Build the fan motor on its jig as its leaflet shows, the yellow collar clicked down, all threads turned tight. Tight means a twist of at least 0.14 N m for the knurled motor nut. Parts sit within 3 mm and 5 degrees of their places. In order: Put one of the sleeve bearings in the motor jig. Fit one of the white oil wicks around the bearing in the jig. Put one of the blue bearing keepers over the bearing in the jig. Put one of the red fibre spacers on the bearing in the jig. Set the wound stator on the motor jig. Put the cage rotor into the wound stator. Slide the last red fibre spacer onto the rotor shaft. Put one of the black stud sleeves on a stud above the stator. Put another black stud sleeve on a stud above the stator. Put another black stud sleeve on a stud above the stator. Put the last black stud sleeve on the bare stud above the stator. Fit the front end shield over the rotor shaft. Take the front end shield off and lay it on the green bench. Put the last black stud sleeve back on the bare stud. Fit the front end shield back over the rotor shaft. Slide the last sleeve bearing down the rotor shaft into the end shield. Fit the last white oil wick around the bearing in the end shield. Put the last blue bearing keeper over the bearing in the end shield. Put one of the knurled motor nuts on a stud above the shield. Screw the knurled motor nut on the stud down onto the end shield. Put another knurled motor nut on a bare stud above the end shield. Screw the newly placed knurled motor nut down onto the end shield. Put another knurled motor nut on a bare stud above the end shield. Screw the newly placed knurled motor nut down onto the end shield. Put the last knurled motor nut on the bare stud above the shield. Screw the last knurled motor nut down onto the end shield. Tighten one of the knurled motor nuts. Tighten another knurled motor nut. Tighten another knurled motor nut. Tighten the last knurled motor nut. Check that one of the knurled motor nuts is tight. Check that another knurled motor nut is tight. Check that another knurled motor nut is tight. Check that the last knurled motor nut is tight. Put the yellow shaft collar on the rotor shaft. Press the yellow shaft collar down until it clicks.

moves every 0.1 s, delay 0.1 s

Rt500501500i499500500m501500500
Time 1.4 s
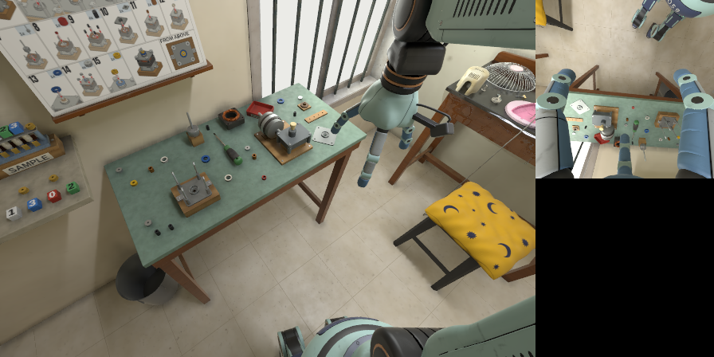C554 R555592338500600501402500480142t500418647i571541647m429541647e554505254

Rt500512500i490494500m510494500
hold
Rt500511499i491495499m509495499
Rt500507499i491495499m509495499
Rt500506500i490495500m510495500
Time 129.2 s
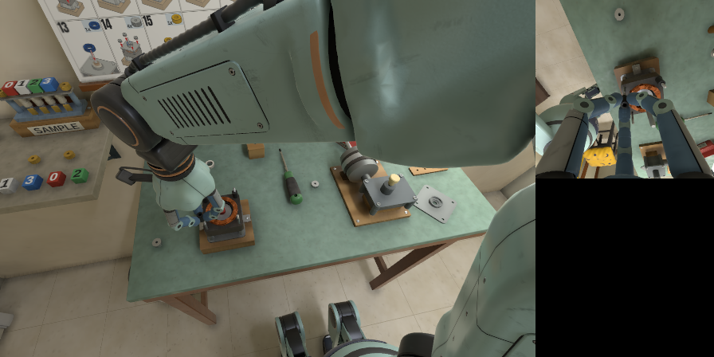C554 R471606307500600500556500583009t500488646i511506647m488506646e540510266

R500505500
R500509500
R500514500
R500517500
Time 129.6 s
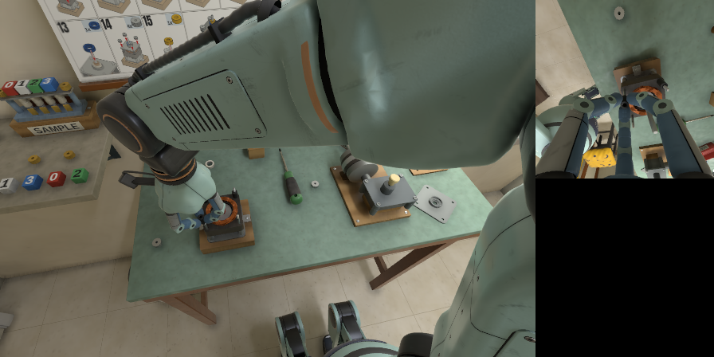C554 R471609307500600500556500583009t500488646i510506647m488506646e539510267

R500516500
R499511500
R500507500
hold
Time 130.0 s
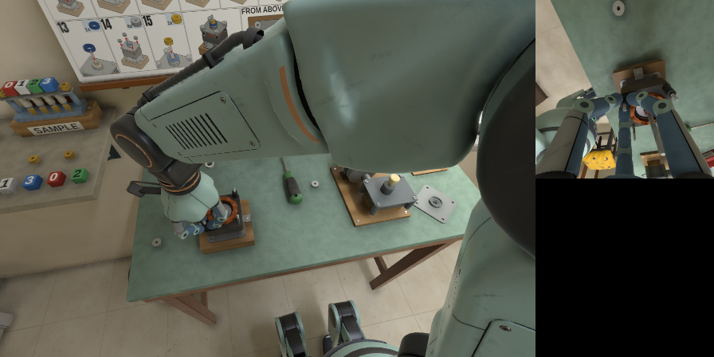C554 R471615307500600500556500583009t500488646i510506647m488507647e537511268

R500501500i498499499m502498499
Rt500501500i499500500m501500500
Rt500499500i501501500m499501500
Rt500497500i503501500m497502500
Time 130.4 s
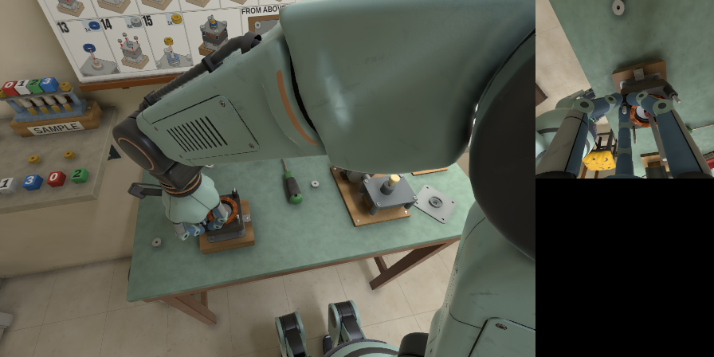C554 R472615307500600500556500583010t500488646i510506647m487507647e537511268

Rt500496500i504502500m496502500
hold
Rt500498500i503502500m499500500
Rt500499500
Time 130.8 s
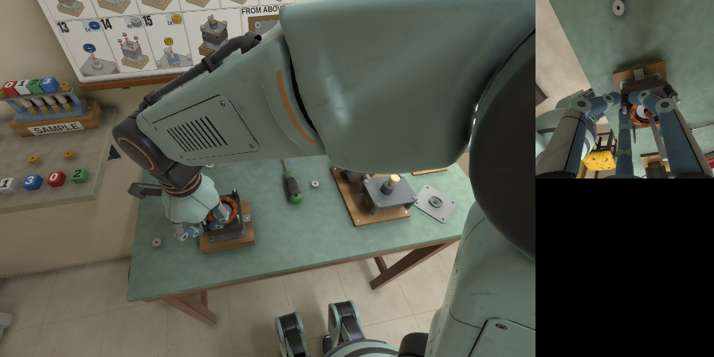C554 R472615307500600500556500583018t500484646i514508647m484509647e537511268

Rt500499500m501500500
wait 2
R500489500
R500478500t500499500i501500500m499500500
R502470501
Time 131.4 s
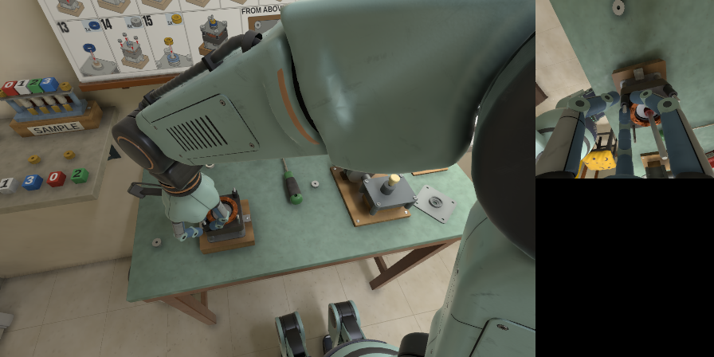C554 R472612307500600500556500583019t500483646i515509647m485509647e539510267

R504466505501501501500t500499500
R512468513502502503500
R521473523504504505500
R529484535505506507500
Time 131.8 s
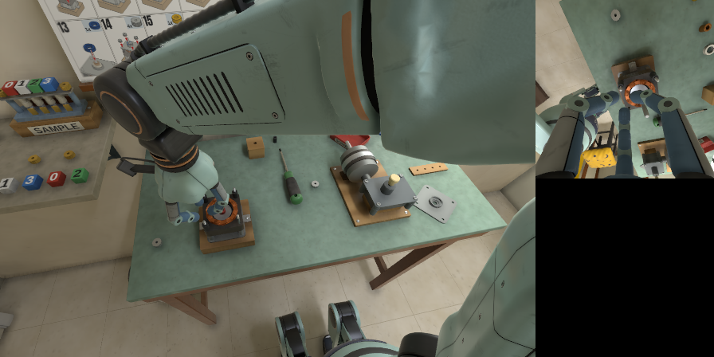C554 R475599311497600503558500582021t500482646i516509647m484509647e547508262

R533495543506508508500
R533507548506509508500
R531515549505509509500
R530521550504509509500
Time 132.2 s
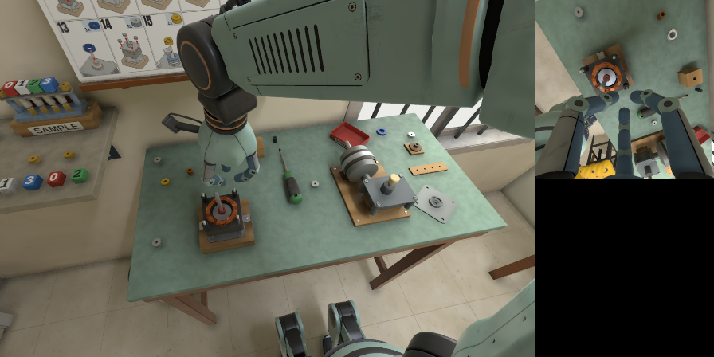C554 R488598330485598511567502574021t500482646i516509647m484509647e551507261

R529523549504509509500
R527526549504509509500
R526527549503510509500
R526528549503510508500
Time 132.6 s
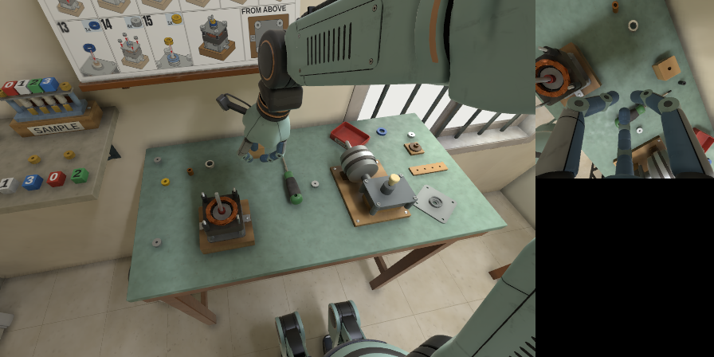C554 R500608351474595518576508565021t500482646i516509647m484509647e548510271

R526529549502509509500
R525529549502509509500
R524528548502509509500
R521525543501508508500
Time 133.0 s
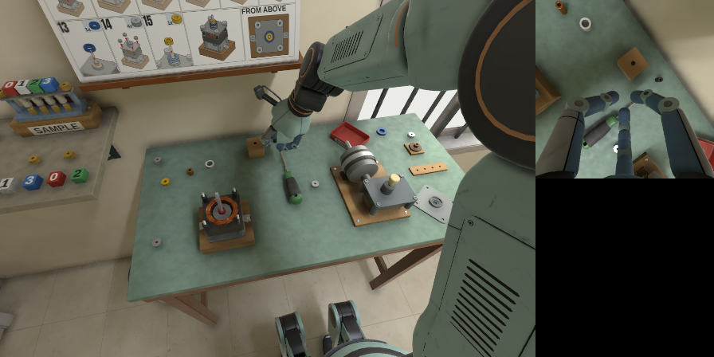C554 R511619372465590524582518554021t500482646i516509647m484509647e548518287

R517522536501506507500
R509517525501504504500
R502512515501503502500
R499506507
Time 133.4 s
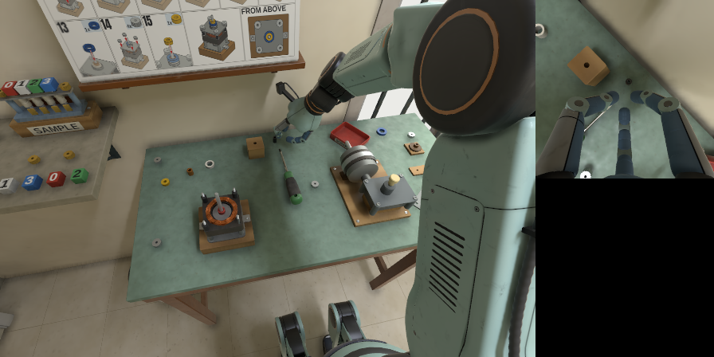C554 R517627386459587528584524548021t500482646i516509647m484509647e550525297

hold
hold
hold
R491510504
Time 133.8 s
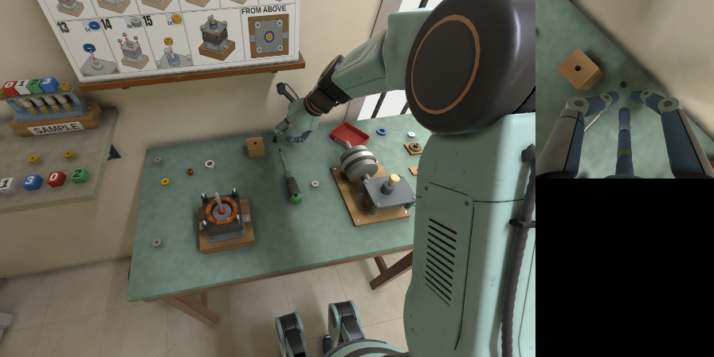C554 R517628387459587529585524547021t500482646i516509647m484509647e550525298

R483519508
R484519509
R490512506
R495507503500500501500
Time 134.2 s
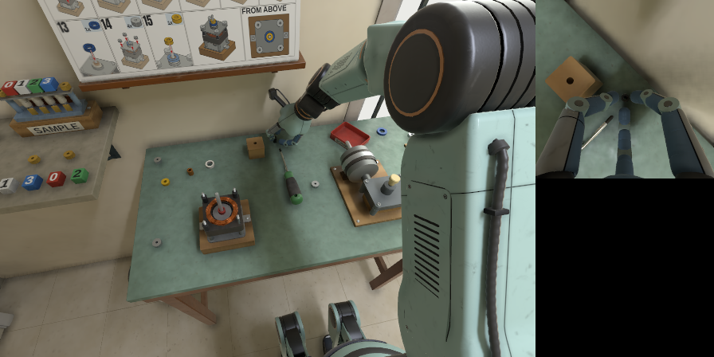C554 R511635390459587528585524547021t500482646i516509647m484509647e547530303

R497505502
hold
hold
Rt500505500i495497500m504498500
hold
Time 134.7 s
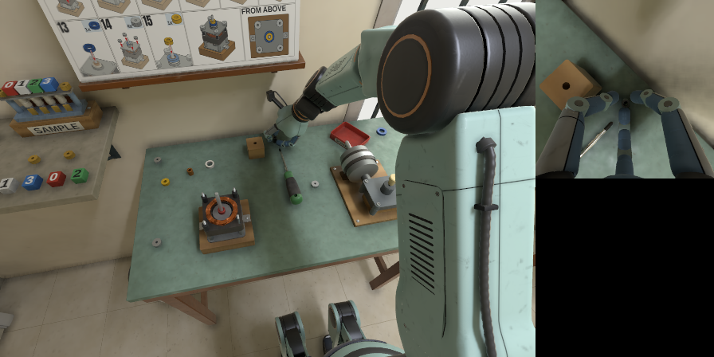C554 R510636391458586528584525547020t500482646i516509647m484509647e547531304

Rt500505500i495497500m505498500
Rt500505500i494497499m505498500
Rt500501500i498499499m501500500
Rt500502499i496498498m503498498
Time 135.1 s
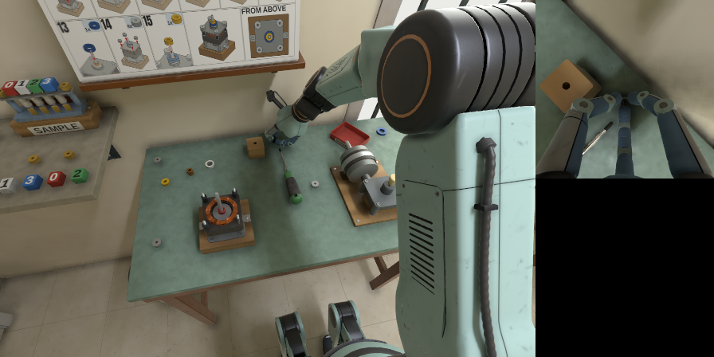C554 R510636391458586528584525547011t500487647i511507648m488507647e547531304

hold
R504500500
R509500500
R516500499
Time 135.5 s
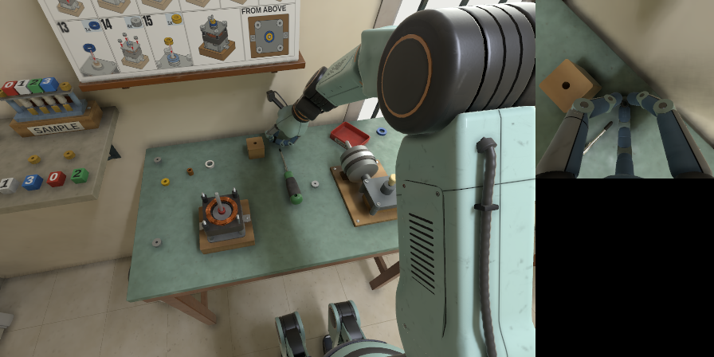C554 R511636391458586528584525547010t500487647i511506647m489506646e548531304

R523500498
R529500498
R534500498
R535501498
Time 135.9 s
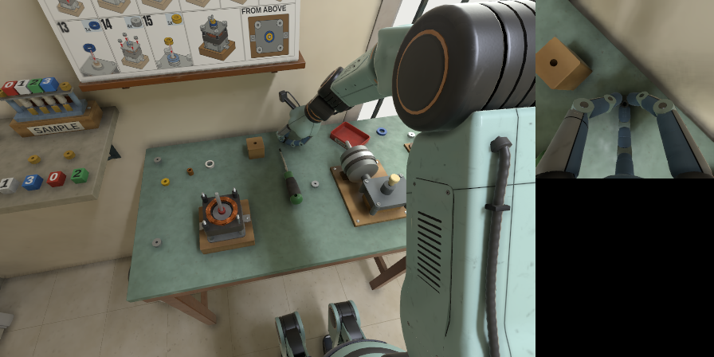C554 R522636390458586528584525547010t500487647i510506647m489506646e552530303

R534501497
R531500497i498497499m501500500
R527500498
R519500499
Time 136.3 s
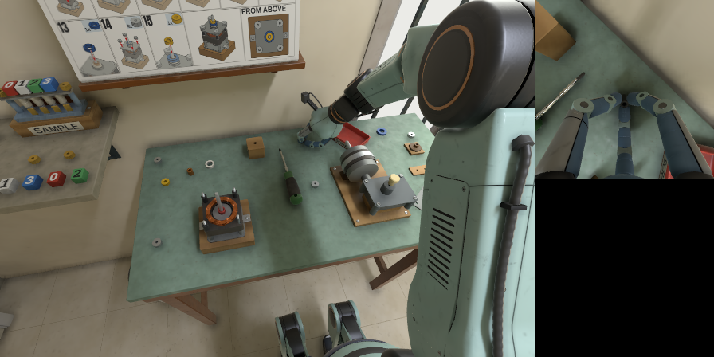C554 R536636389458586528584525547010t500487647i511506647m489506646e558529303

R511501499
R506501500
R502500500i499499499m501499499
Rt500501500
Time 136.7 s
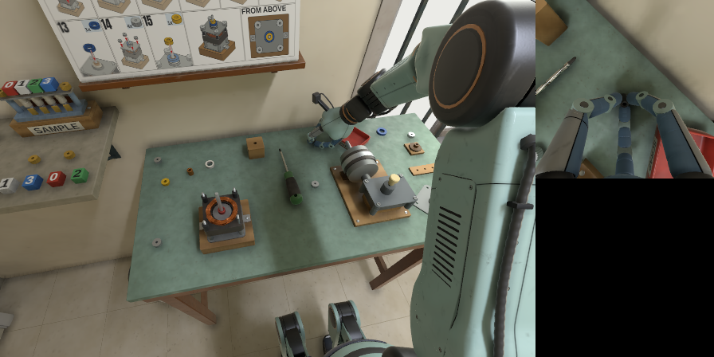C554 R541637389458586528584525547010t500487647i511506647m488506647e559529303

Rt500499500i501501500m499501500
Rt500497500i503502500m497502500
Rt500495500i505503500m495503500
Ri505503500
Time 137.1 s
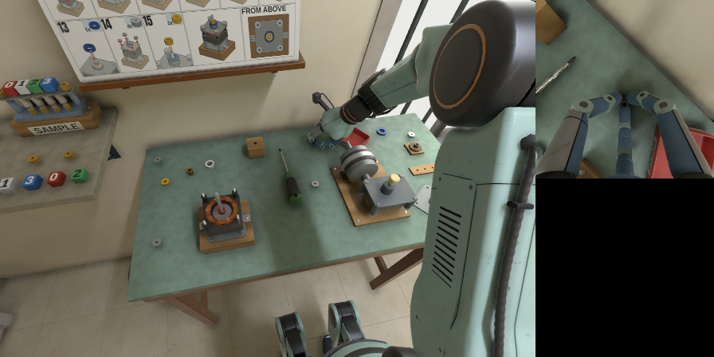C554 R541636389458586528584525547014t500485647i512507647m487507646e559529303

hold
hold
hold
hold
hold
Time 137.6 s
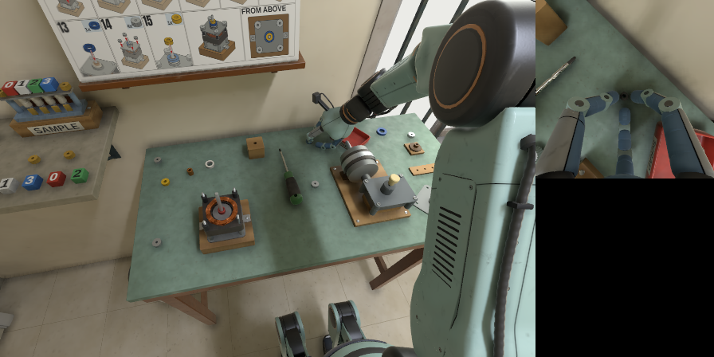C554 R541636389458586528584525547022t500482647i517509647m484509646e559529303

R500499500i499500500
hold
R500500500
hold
R500499500
R502492499
R503485497499499499500
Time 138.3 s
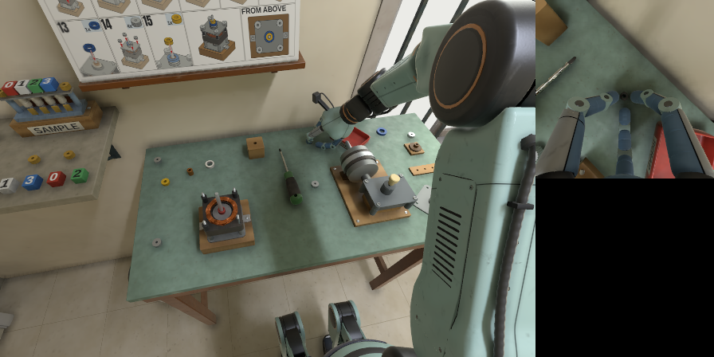C554 R541636389458586528584525547021t500482647i516509647m484509646e559529302

R503482494497497494500
R502482493495495488500
R500483495494493485500
R499486498493492484500
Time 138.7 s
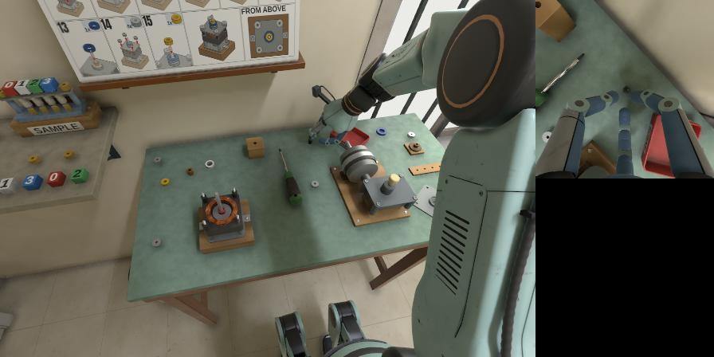C554 R542628386468592522584518551021t500482647i516509647m484509646e556525298

R497490502492491484500
R496494505491491484500
R496499509491491484500
R495504511492492486500
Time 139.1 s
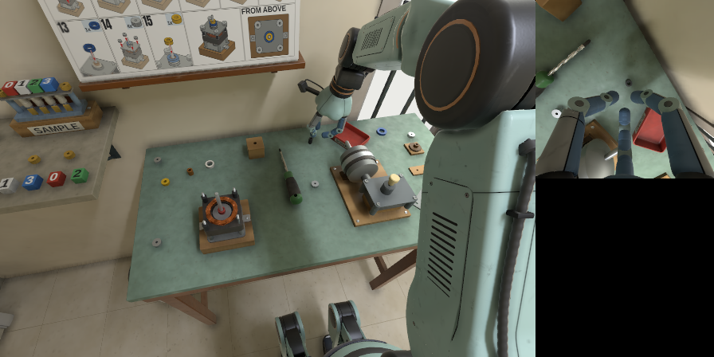C554 R542625387488599507580505560021t500482647i516509647m484509646e552530303

R496510508494495491500
R498514504497497496500
R500510501
hold
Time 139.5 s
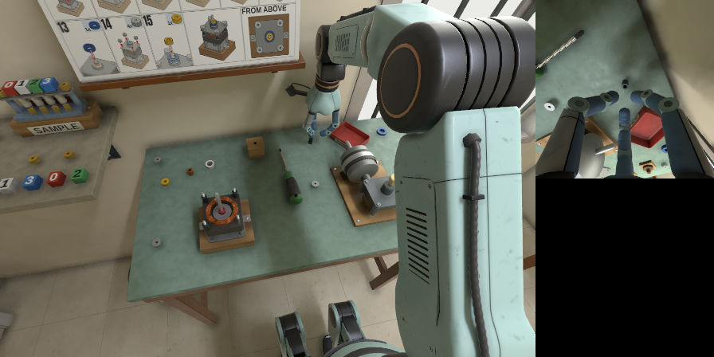C554 R541629389500600500575501566021t500482647i516509647m484509646e549536309

hold
hold
R495504501
R491508502
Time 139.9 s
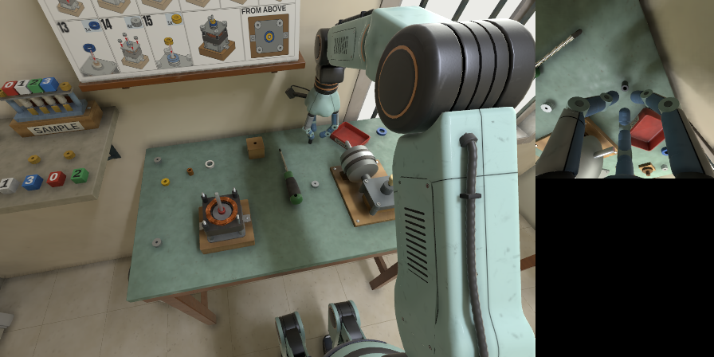C554 R540630390500600500575500566021t500482647i516509647m484509646e549536309

R493509502
R498508501
R500509500
R500511500
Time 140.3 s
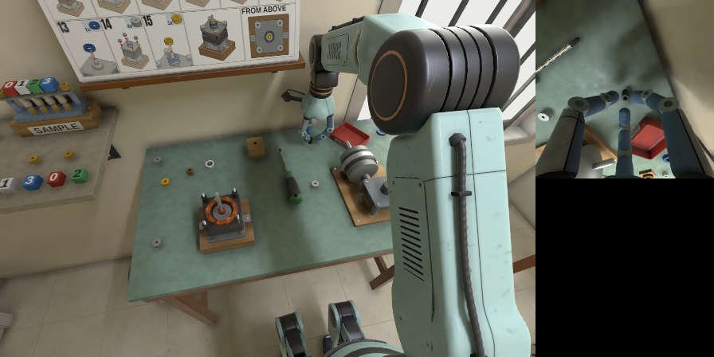C554 R538634390500600500575500566021t500482647i516509647m484509646e548538310

R500510500
R500507500
hold
R500501500
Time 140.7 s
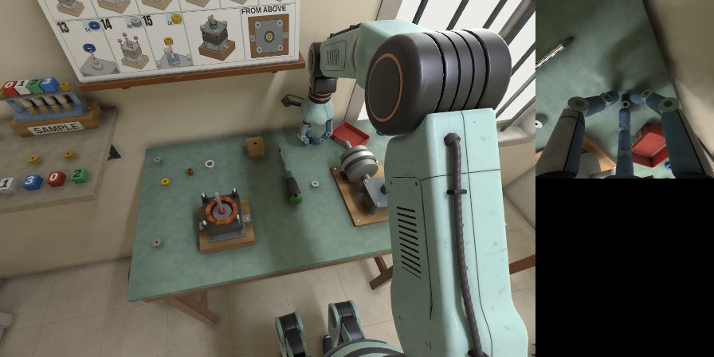C554 R538637390500600500575501566021t500482647i516509647m484509646e548539311

Rt500506500i495497500m504498501
hold
Rt500506500i495497500m504498500
Rt500506499i495497499m506497499
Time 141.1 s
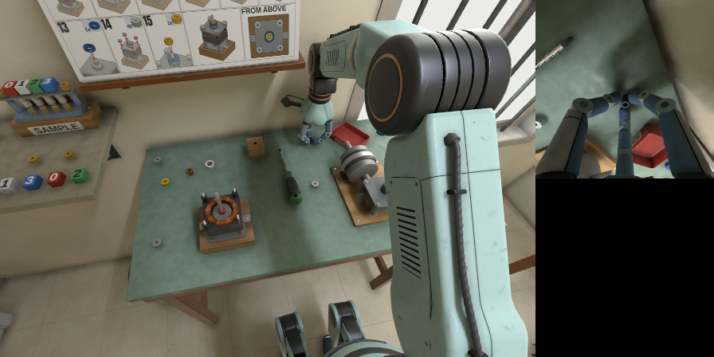C554 R538637390500600500575500566012t500487647i512507647m487508647e548539311

Rt500506499i495497499m506497499
Rt500502499i497498499m502498499
R500499500t500502499i496498498m503498498
R500497500
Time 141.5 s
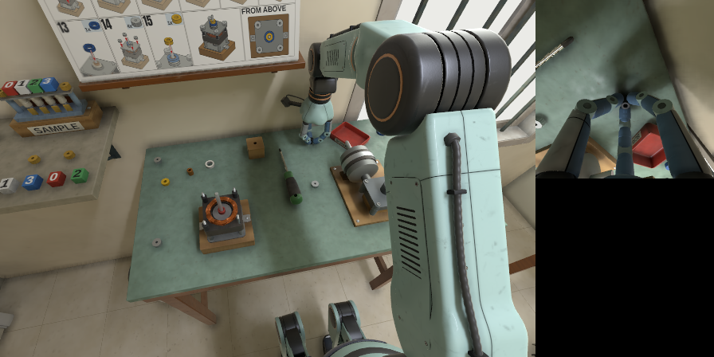C554 R538637390500600500575500566009t500489647i511506648m488507647e548539311

R500493500
R500487500
R500484500
R500489500
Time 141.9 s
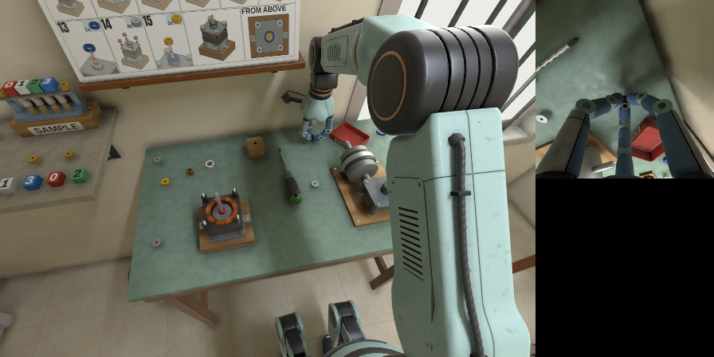C554 R538632390499600500575500566009t500489647i510506647m488507647e548537310

hold
hold
hold
R501493492500501501500
R501485481500502502500
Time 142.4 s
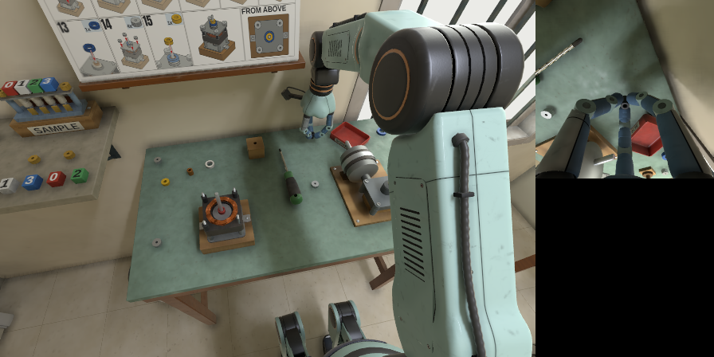C554 R538631390499600500575501566009t500489647i510506647m488507647e548536308

R498477466500503503500
R495474453500504504500
R489472445500505503500
R484473443499505502500
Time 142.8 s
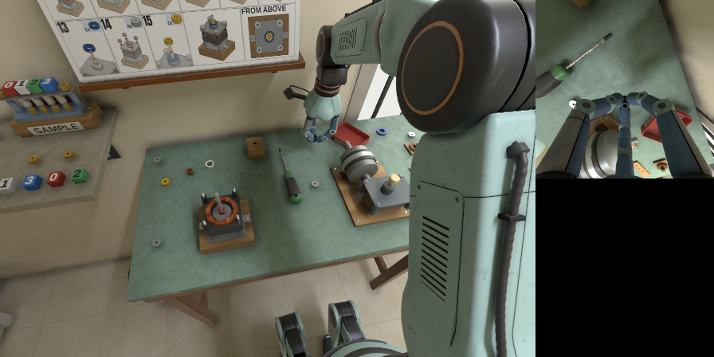C554 R537621374495600501579504562009t500489647i510506647m488507647e549521291

R477474443499505501500
R472476444499505500500
R467478446498505500500
R463481447498505499500
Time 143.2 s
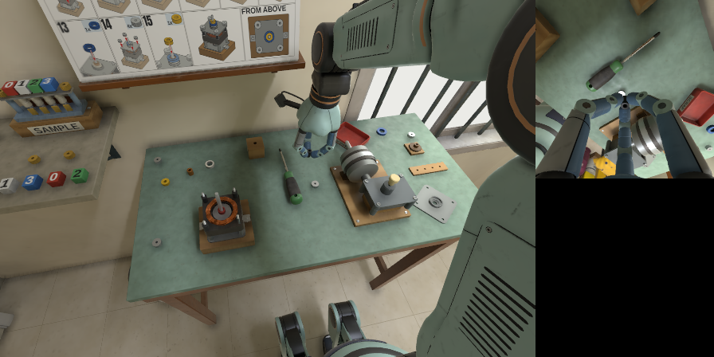C554 R526610349494600501583504555009t500489647i510506647m488507647e550510270

R460483450499505498500
R456485452499505498500
R453487454499504498500
R452490456499504498500
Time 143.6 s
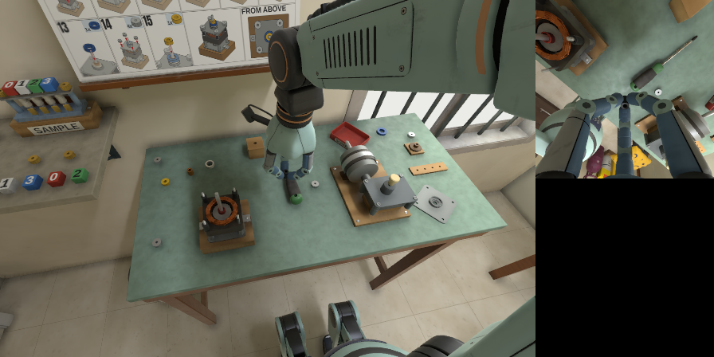C554 R509603328497600501587502549009t500489647i510506647m488507647e553507258

R454494461499504498500
R460497468499504498500
R471503478
R483508488
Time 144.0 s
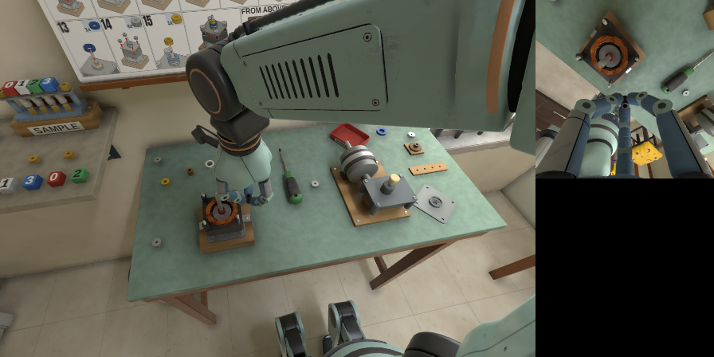C554 R491601312500600501590499544009t500489647i510506647m488507647e552507259

R493507495
hold
R499500500
hold
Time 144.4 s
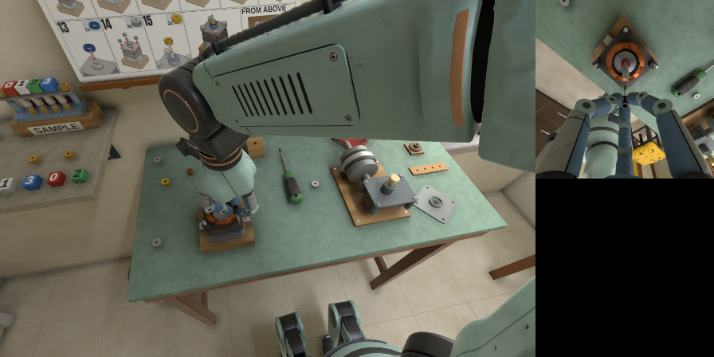C554 R488603310500600500590500544009t500489647i510506647m488507647e551507260

R500501500i496500498
R500504500
R500506501
R500507501
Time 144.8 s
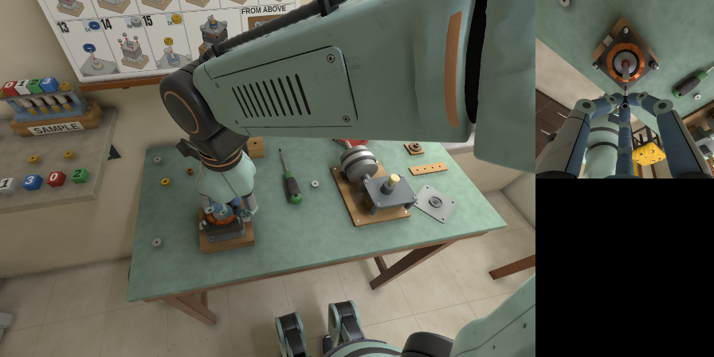C554 R488605310500600500590500544009t500489647i510507647m487507647e550507260

R500506500
R500505500
R500505500
R500509500
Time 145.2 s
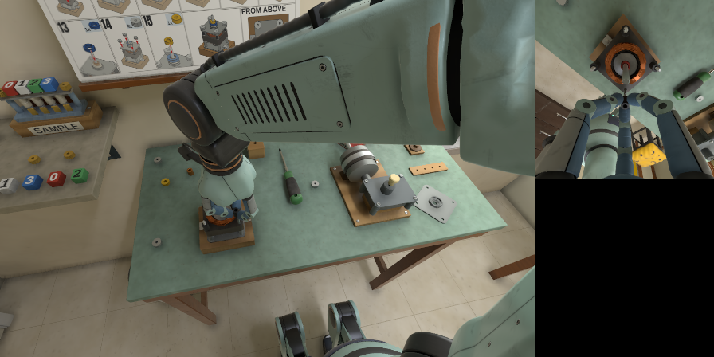C554 R488607310500600500590500544009t500489647i510507647m487507647e549507261

R500514500
R500517500
R500516500i497498499m504498498
R500512500
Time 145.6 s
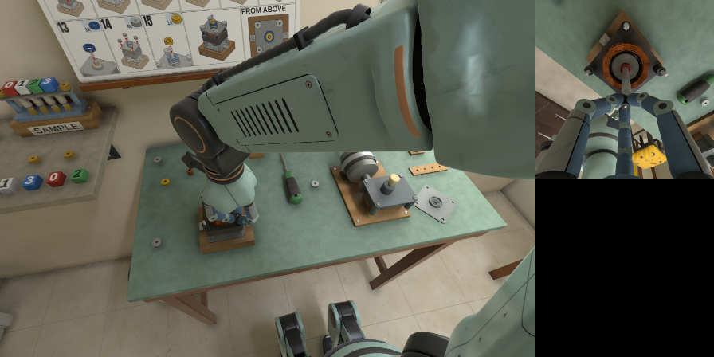C554 R488613310500600500590500544009t500489647i510507647m487507647e547508263

R500507500
hold
Rt500501499i498498499m503499498
Ri499499500m501500500
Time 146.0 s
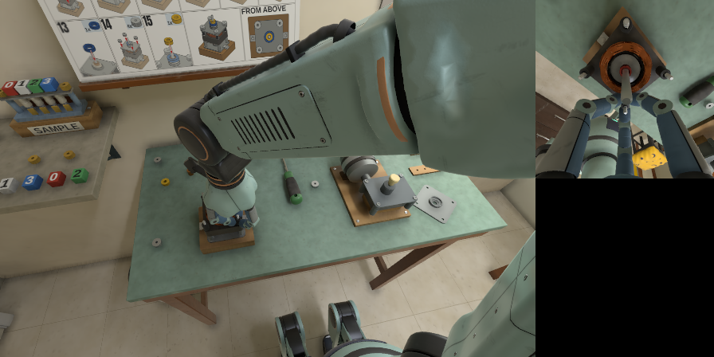C554 R488615310500600500590500544009t500489647i510507647m487507647e547508263

Rt500499500i501501500m499501500
Rt500497500i503502500m497502500
Rt500494501i505503500m496502500
Rt500492500i506502499
